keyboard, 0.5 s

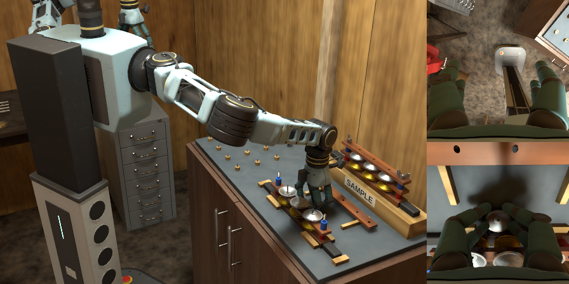R 256 792 1076, 0 100 0, 41 0 -91, 15, tips 19 -17 130, 19 14 129, -19 24 131, -19 -23 131. L -288 498 1615, 0 100 0, 81 0 -59, 112, tips 19 66 131, 19 -66 131, -19 -66 131, -19 66 131. Base. Camera 831, -1 48 88, 100 2 0

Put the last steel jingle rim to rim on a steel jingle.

R> d7 r1 w3 z11 thumb 0 -5 1 index 0 10 3 middle 0 9 3 ring 0 -9 4
